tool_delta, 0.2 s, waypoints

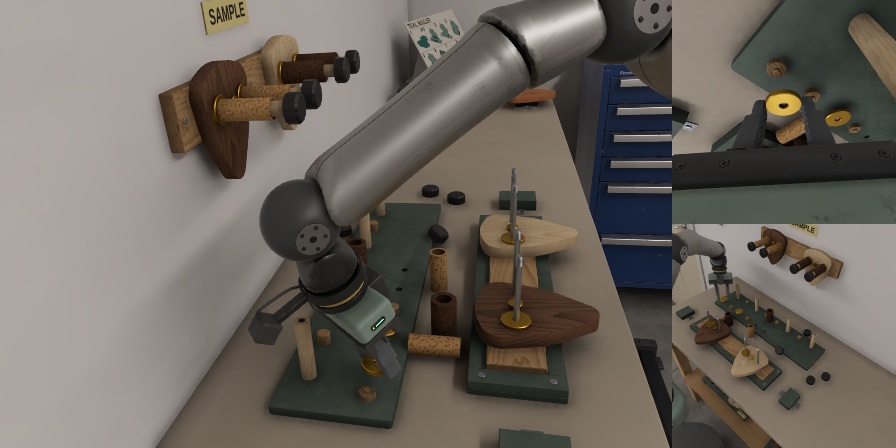R 10 425 534, 28 93 24, -57 -3 82, 36. Base. Camera 482, -4 42 91, 100 9 0

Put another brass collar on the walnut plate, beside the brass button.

R455505494510508535464 B500500500
